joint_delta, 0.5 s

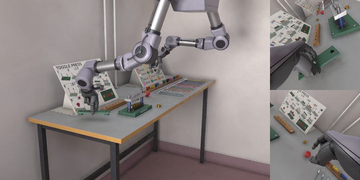R joints -23 22 119 31 -58 -5, 352 -299 182, -4 13 -99, 96 26 0, 13, tips 15 27 125, 22 67 126, 5 43 74, -11 40 66, -27 38 59. L joints 8 12 70 49 -69 -80, 435 267 47, 0 0 -100, -43 90 0, 35, tips 15 -23 124, 23 -73 125, 5 -73 125, -12 -43 56, -28 -40 51. Torso joints 674. Base. Camera -465 1410 496, 48 -85 -23, -87 -49 0

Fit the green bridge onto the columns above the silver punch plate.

R500500500499500500499t500500500i500500500m500500500r500500500l500500500 L352512742425559778485t502479494i499512497m500512496r500501501l500501500 B500500500
